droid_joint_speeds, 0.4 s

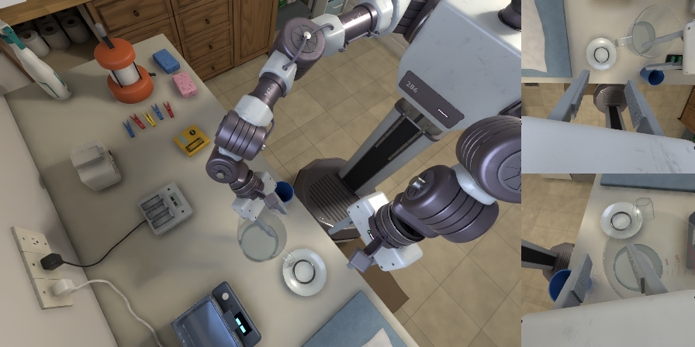R joints 93 8 -112 42 -53 60 26, 622 11 115, -23 67 -70, 92 39 8, 58. L joints 130 21 -122 92 -64 25 149, 586 137 262, 21 -5 -98, -21 -98 0, 59. Torso joints 775. Camera 789 78 760, -30 -29 -91, -80 59 7

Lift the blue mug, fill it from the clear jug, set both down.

[0.12, 0.03, -0.07, 0.00, -0.04, 0.13, 0.00, 0.06, -0.13, 0.40, 0.00, 0.36, 0.45, -0.63, -0.43, 0.59, 0.000]
